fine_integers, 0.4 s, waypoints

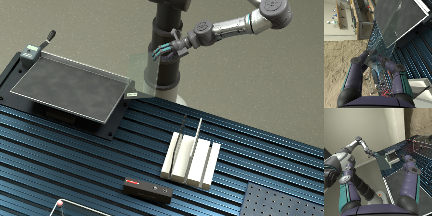R 314 -353 467, 17 98 -7, 94 -18 -27, 83, tips 0 -50 96, 8 49 97, -8 49 97. L 324 59 252, 53 -73 -43, -26 34 -90, 0, tips 0 3 94, 8 -7 98, -8 -6 98. Camera 1446 368 1500, -60 -14 -79, -32 94 7
31446,-35299,46737,-14937,-9400,-11022,8320,0,-4986,9608,760,4900,9686,-760,4901,9686,32396,5865,25194,-7476,22930,-14521,0,0,292,9360,760,-656,9754,-760,-637,9750

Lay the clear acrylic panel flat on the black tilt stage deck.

31431,-35334,46763,-14924,-9397,-11028,8320,0,-4982,9610,760,4898,9687,-760,4898,9687,34923,-8130,28160,-6885,23050,-13346,0,0,-1607,8061,760,1844,7954,-760,1863,7951
